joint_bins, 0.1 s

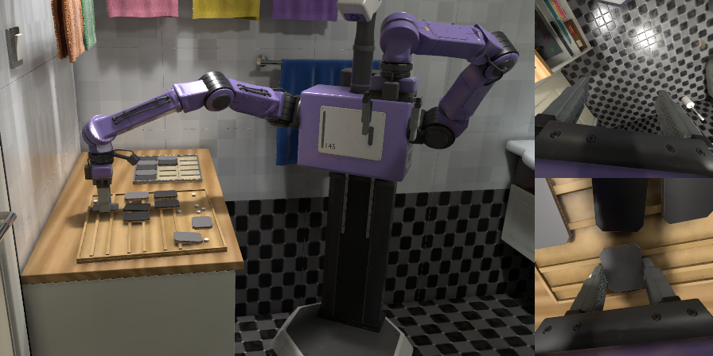R joints 114 18 -43 52 58 -82 29, 555 -581 32, 0 0 -100, 80 60 0, 52. L joints 152 28 49 84 0 -116 77, 486 172 318, 0 0 -100, 0 100 0, 94. Torso joints 652. Base. Camera 1651 367 597, -87 -36 -33, -39 92 3

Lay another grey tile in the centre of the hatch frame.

129 128 128 128 128 127 129 120 128 128 128 128 128 128 128 255 128 128 128 128
